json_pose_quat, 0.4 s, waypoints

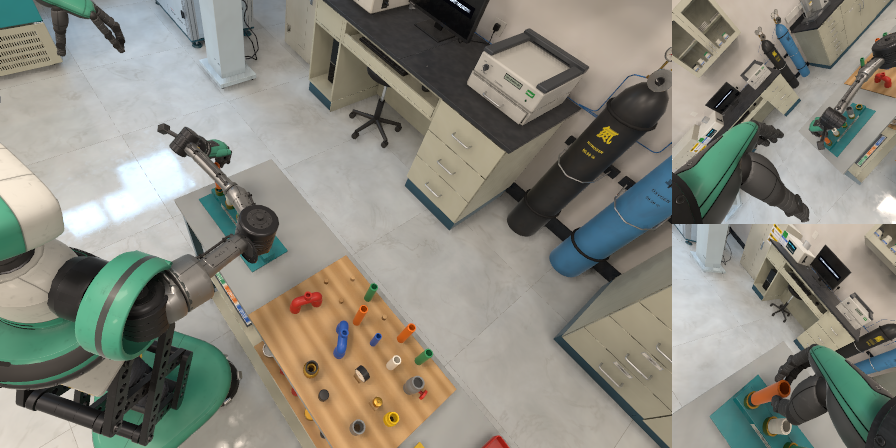R 576 -70 172, 1 0 -100, 97 -25 1, 18, tips 15 29 124, 24 61 125, 7 62 124, -10 42 56, -22 42 51. L 480 133 565, 0 0 -100, -62 78 0, 96, tips 15 12 123, 21 -106 124, 4 -106 125, -13 -107 122, -28 -104 102. Base. Camera -155 -541 1111, 57 4 -82, 27 -95 15
{"right": {"position": [0.576, -0.070, 0.172], "rotation": [0.002, 0.792, 0.611, 0.003], "gripper": 0.018, "thumb": [0.015, 0.029, 0.124], "index": [0.024, 0.061, 0.125], "middle": [0.007, 0.062, 0.124], "ring": [-0.010, 0.042, 0.056], "little": [-0.022, 0.042, 0.051]}, "left": {"position": [0.480, 0.133, 0.565], "rotation": [0.000, -0.329, 0.944, 0.000], "gripper": 0.096, "thumb": [0.015, 0.012, 0.123], "index": [0.021, -0.106, 0.124], "middle": [0.004, -0.106, 0.125], "ring": [-0.013, -0.107, 0.122], "little": [-0.028, -0.104, 0.102]}, "base": [0.000, 0.000, 0.000]}

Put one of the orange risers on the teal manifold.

{"right": {"position": [0.576, -0.070, 0.165], "rotation": [0.001, 0.792, 0.611, 0.001], "gripper": 0.003, "thumb": [0.016, 0.039, 0.121], "index": [0.023, 0.054, 0.123], "middle": [0.006, 0.057, 0.123], "ring": [-0.010, 0.043, 0.056]}}
